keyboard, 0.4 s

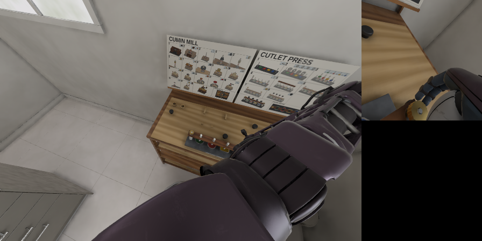R 395 644 209, 0 100 0, 99 0 10, 34, tips 12 16 104, 20 63 106, 5 63 105, -8 34 56, -18 32 50. Base. Head -30 57. Camera 765, 0 84 54, 100 0 0

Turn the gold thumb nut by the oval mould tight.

> x12 thumb 0 4 0 index 0 -8 0 middle 0 -7 0
